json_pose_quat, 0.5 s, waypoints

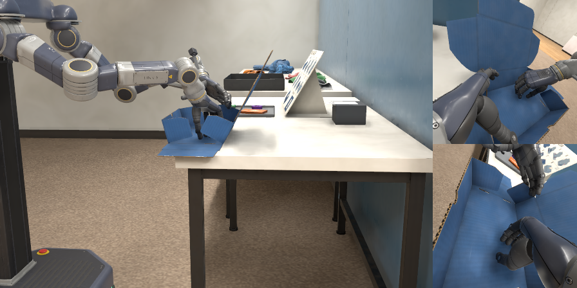R 634 -39 798, 0 -1 -100, 42 91 -1, 24, tips 15 27 125, 21 66 125, 4 66 125, -13 66 121, -28 69 109. L 614 104 882, -24 -78 -57, -97 25 6, 96, tips 15 36 106, 21 -129 107, 4 -130 109, -12 -132 103, -31 -124 85. Base. Camera 853 -1531 1090, -12 97 -21, 99 12 -1
{"right": {"position": [0.634, -0.039, 0.798], "rotation": [0.001, 0.217, 0.976, -0.003], "gripper": 0.024, "thumb": [0.015, 0.027, 0.125], "index": [0.021, 0.066, 0.125], "middle": [0.004, 0.066, 0.125], "ring": [-0.013, 0.066, 0.121], "little": [-0.028, 0.069, 0.109]}, "left": {"position": [0.614, 0.104, 0.882], "rotation": [0.381, 0.556, -0.692, 0.260], "gripper": 0.096, "thumb": [0.015, 0.036, 0.106], "index": [0.021, -0.129, 0.107], "middle": [0.004, -0.130, 0.109], "ring": [-0.012, -0.132, 0.103], "little": [-0.031, -0.124, 0.085]}, "base": [0.000, 0.000, 0.000]}

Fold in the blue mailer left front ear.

{"right": {"position": [0.633, -0.040, 0.784], "rotation": [-0.001, 0.216, 0.976, -0.001], "gripper": 0.022, "thumb": [0.015, 0.029, 0.125], "index": [0.021, 0.067, 0.126]}, "left": {"position": [0.580, 0.098, 0.856], "rotation": [0.348, 0.570, -0.680, 0.302], "thumb": [0.015, 0.036, 0.107], "index": [0.021, -0.129, 0.108], "ring": [-0.013, -0.130, 0.105], "little": [-0.031, -0.125, 0.084]}}
